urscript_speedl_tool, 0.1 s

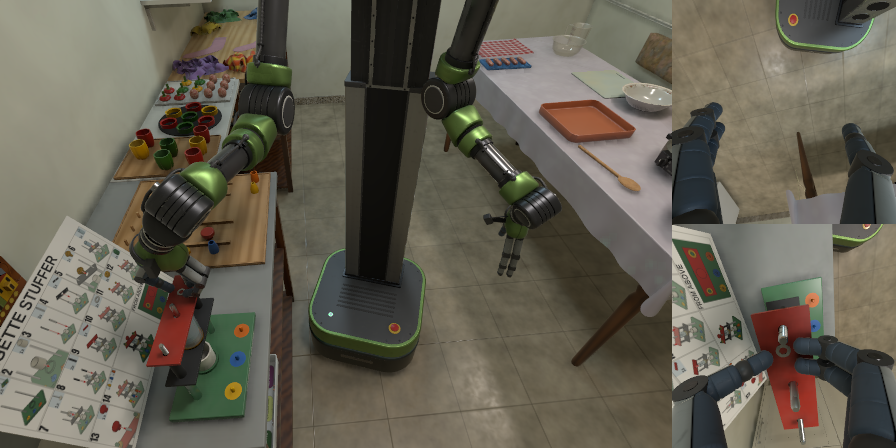R -314 594 419, 0 100 0, 100 0 -2, 20, tips 0 -20 130, 12 18 131, -12 18 131. L 455 785 678, 0 100 0, 25 0 97, 126, tips 0 75 145, 12 -74 147, -12 -74 147. Base. Camera 809, -1 70 71, 100 2 0

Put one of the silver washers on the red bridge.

speedl(in_tool([-0.001, -0.001, 0.006, 0.00, 0.00, 0.00]), a=5) # right
rq_move(214) # right
set_thumb([0.000, 0.000, 0.000]) # right
set_index([0.000, 0.000, 0.000]) # right
set_middle([0.000, 0.000, 0.000]) # right
speedl(in_tool([0.000, 0.000, 0.000, 0.00, 0.00, 0.00]), a=5) # left
rq_move(0) # left
set_thumb([0.000, 0.000, 0.000]) # left
set_index([0.000, 0.000, 0.000]) # left
set_middle([0.000, 0.000, 0.000]) # left
set_base([0.000, 0.000, 0.00])
